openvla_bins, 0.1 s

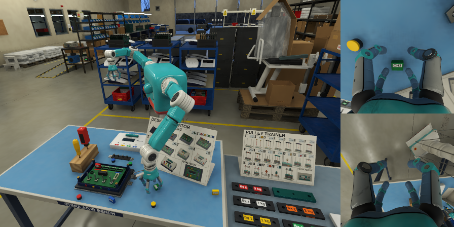R -503 -316 1693, 4 89 46, 43 40 -81, 61, tips 0 -37 123, 37 0 123, 0 37 123, -37 0 123. L -96 376 976, 2 89 46, -96 -11 26, 61, tips 0 38 123, 38 0 123, 0 -37 124, -38 0 123. Base. Camera 800, -2 -89 -45

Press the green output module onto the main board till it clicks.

128 128 128 128 128 128 123 128 128 128 128 128 128 128 128 128 128 128 128 128 129 128 128 128 128 124 128 128 128 128 128 128 128 128 128 128 128 128 128 128 128
